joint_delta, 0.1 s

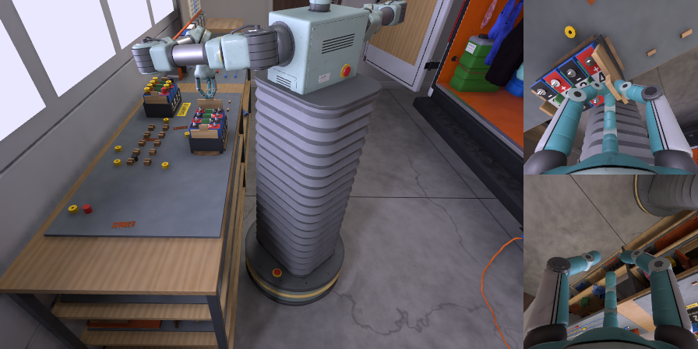R joints 112 86 -117 127 -124 102 118, 329 -422 231, 0 0 -100, 33 94 0, 34, tips 0 -25 146, 22 12 147, -22 12 147. L joints 80 43 -86 113 -133 107 -3, 453 182 198, 2 -3 -100, 77 -63 3, 3, tips 0 14 146, 5 -5 145, -6 -5 145. Torso joints 466. Base. Camera -625 749 729, 60 -49 -64, -63 -78 1

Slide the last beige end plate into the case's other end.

R500500500500500500500501t500500500i500501500m499500500 L460496488488473466511511t500478487i478514481m521514483 B500500500
